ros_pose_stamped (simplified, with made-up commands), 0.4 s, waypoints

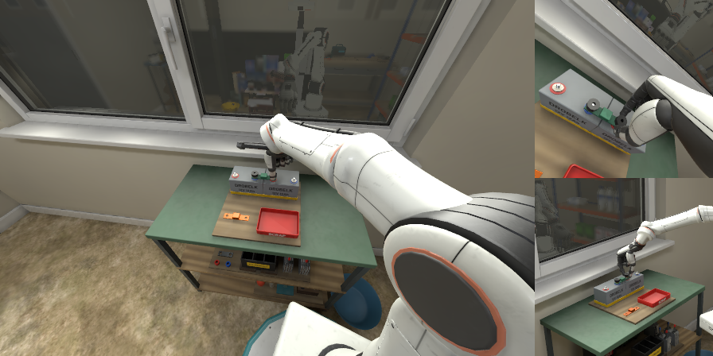R 538 401 144, -1 0 -100, 95 30 -1, 9, tips 21 45 177, 22 88 178, 9 62 99, -14 57 88, -30 57 79. Camera 16 192 644, 66 30 -69, 41 -91 0
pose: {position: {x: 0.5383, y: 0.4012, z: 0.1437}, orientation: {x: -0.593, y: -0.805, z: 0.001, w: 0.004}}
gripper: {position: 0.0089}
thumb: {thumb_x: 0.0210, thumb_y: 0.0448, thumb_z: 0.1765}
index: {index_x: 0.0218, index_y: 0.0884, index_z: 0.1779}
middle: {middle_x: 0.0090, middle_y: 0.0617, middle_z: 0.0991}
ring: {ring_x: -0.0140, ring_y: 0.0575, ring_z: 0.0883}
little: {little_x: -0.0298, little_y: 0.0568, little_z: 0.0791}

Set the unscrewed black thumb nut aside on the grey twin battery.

pose: {position: {x: 0.5384, y: 0.4009, z: 0.1467}, orientation: {x: -0.593, y: -0.805, z: 0.001, w: 0.004}}
gripper: {position: 0.0000}
thumb: {thumb_x: 0.0221, thumb_y: 0.0602, thumb_z: 0.1729}
index: {index_x: 0.0238, index_y: 0.0750, index_z: 0.1741}
middle: {middle_x: 0.0091, middle_y: 0.0615, middle_z: 0.0937}
ring: {ring_x: -0.0139, ring_y: 0.0584, ring_z: 0.0829}
little: {little_x: -0.0299, little_y: 0.0581, little_z: 0.0749}
